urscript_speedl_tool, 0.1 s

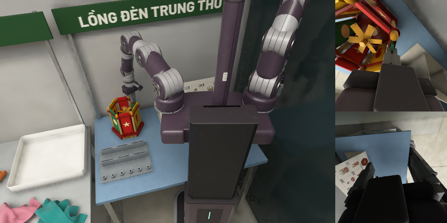R 483 761 922, 0 100 0, 34 0 -94, 94. L -267 954 1123, 0 100 -1, 73 0 68, 3. Base. Camera 1140, -3 69 72, 100 5 0

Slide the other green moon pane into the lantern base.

speedl(in_tool([0.000, 0.000, 0.000, 0.00, 0.00, 0.00]), a=5) # right
rq_move(0) # right
speedl(in_tool([0.000, 0.000, 0.000, 0.00, 0.00, 0.00]), a=5) # left
rq_move(196) # left
set_base([0.000, 0.000, 0.00])
